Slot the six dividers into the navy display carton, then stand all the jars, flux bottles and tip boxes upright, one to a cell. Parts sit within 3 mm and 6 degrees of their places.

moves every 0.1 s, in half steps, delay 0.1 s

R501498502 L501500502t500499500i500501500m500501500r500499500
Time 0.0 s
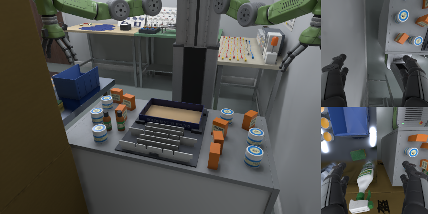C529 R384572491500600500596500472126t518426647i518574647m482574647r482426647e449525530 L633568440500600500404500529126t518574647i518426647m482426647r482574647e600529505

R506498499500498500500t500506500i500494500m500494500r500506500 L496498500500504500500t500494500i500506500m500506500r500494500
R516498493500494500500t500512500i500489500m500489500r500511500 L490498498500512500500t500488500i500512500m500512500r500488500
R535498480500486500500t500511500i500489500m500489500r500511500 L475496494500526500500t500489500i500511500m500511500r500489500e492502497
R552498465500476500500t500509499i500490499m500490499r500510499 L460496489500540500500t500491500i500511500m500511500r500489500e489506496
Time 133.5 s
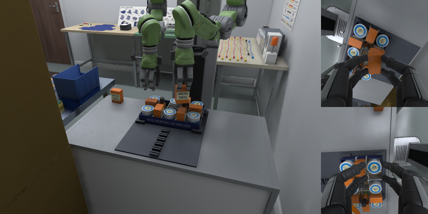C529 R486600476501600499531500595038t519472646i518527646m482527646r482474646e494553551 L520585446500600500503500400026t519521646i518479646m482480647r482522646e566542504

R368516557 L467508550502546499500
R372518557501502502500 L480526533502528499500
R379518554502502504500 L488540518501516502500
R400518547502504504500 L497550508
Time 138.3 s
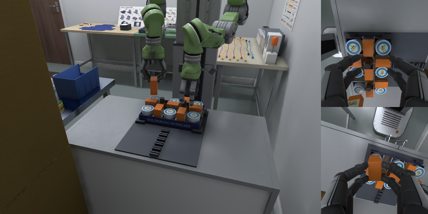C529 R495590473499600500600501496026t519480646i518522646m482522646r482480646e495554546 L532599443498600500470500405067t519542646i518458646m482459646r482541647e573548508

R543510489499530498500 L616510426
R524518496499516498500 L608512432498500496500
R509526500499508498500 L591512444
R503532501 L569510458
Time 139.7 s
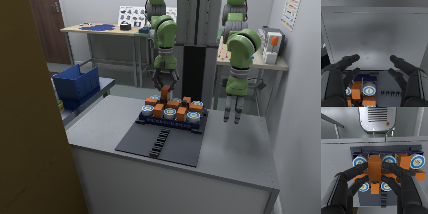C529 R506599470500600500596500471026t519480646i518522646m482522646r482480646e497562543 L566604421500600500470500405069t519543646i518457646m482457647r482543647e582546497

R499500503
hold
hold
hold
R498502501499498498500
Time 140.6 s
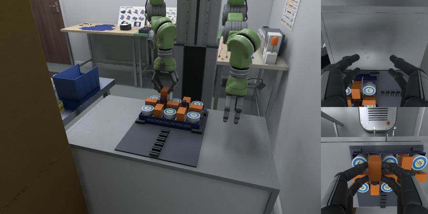C529 R505602470500600499596499473026t519480646i518522646m482522646r482480646e497563543 L566604421500600500470500405069t519543646i518457646m482457647r482543647e581546497

R501542502
R499532503
R499520503
hold
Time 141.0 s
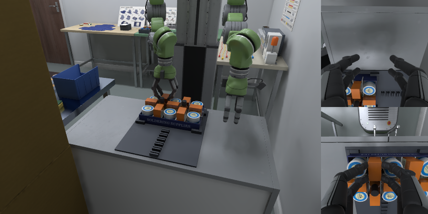C529 R505610470500600500596499473026t519480646i518522646m482522646r482480646e497566545 L566604421500600500470500405069t519543646i518457646m482457647r482543647e581546497

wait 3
Rt500506498i500490497m500491497r500509497
Rt500499500i500499500m500499500r500501500
R501498502i500501500m500501500r500499500
Rt500499500i500501500m500501500r500499500
Rt500499500i500502500m500502500r500498500
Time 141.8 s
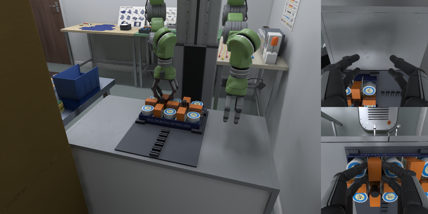C529 R505611470501600500596499473030t519478647i518524646m482524646r482477646e497566545 L566604421500600500470500405069t519543646i518457646m482457647r482543647e581546497

R499498503t500498500i500502500m500502500r500498500
R499484503t500496500i500503500m500503500r500497500
R499470503t500496500i500502500m500502500r500497500
R491456500i500501500
R479452498t500497500i500501500m500502500r500497500
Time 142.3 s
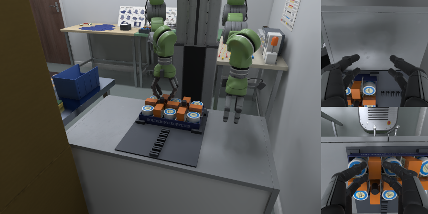C529 R505608470501600499596499473037t519474647i518527646m482526646r482475646e497565545 L566604421500600500470500405069t519543646i518457646m482457647r482543647e581546497

R460460494t500492500i500507500m500507500r500492500
R440474489t500487500i500513500m500513500r500487500
R417488487t500487500i500514500m500514500r500486500e482480484 Le499502498
R401498485e476484480
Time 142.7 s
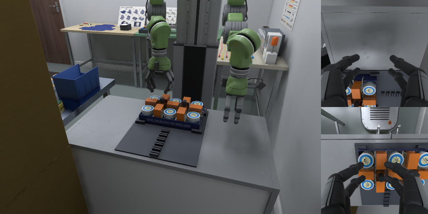C529 R498600469501600499596499473052t519466647i518533646m482533646r482467647e495562542 L566604421500600500470500405069t519543646i518457646m482457647r482543647e581546497

R393504482e473490475
R392510483e469496470
R403512484e472496471
R420512488499500503500e475496478
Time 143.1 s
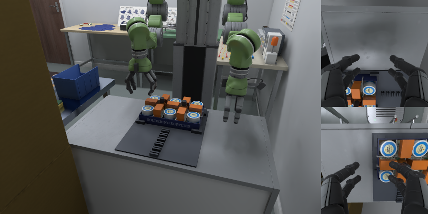C529 R477601465501600500596499473069t519457647i518542646m482542646r482458647e490559538 L566604421500600500470500405069t519543646i518457646m482457647r482543647e581547497

R444510492
R466508498
R485506500
hold
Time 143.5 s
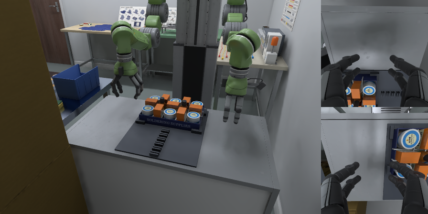C529 R464603463501600500596499473069t519457647i518542646m482543646r482457647e486559535 L566604421500600500470500405069t519543646i518457646m482457647r482543647e581547497

R501500502501500502500
hold
R501498502
hold
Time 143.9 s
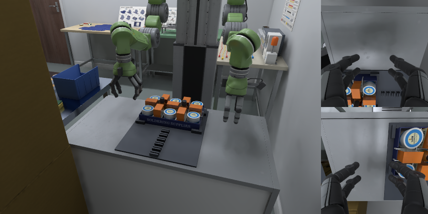C529 R463604462500600500596500473069t519457647i518542646m482543646r482457647e486559534 L566604421500600500470500405069t519543646i518457646m482457647r482543647e581547497

hold
hold
hold
hold
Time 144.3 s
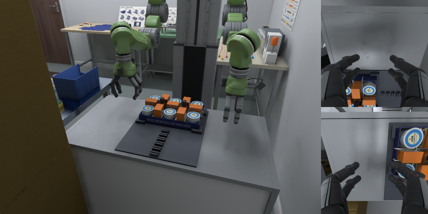C529 R463604462500600500596500473069t519457647i518542646m482543646r482457647e486559534 L566604421500600500470500405069t519543646i518457646m482457647r482543647e581547497

hold
hold
hold
hold
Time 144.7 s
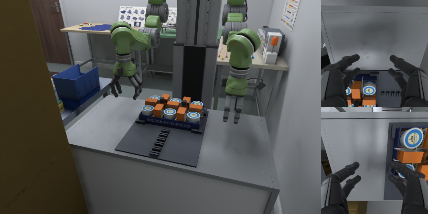C529 R463604462500600500596500473069t519457647i518542646m482543646r482457647e486559534 L566604421500600500470500405069t519543646i518457646m482457647r482543647e581547497

done
